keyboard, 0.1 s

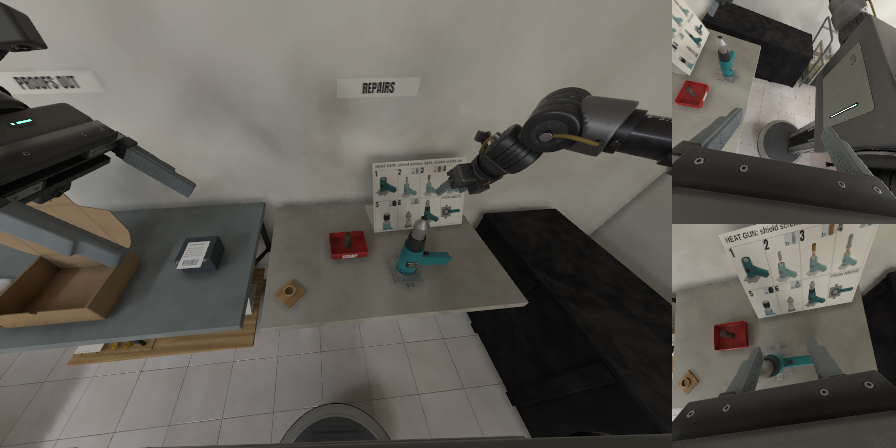R 334 388 531, -10 85 52, 98 0 19, 60. L -195 159 177, 74 67 -8, 1 -13 -99, 110. Base. Camera 1503, 0 71 71, 100 0 0

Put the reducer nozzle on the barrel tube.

R> d6 r2 w4
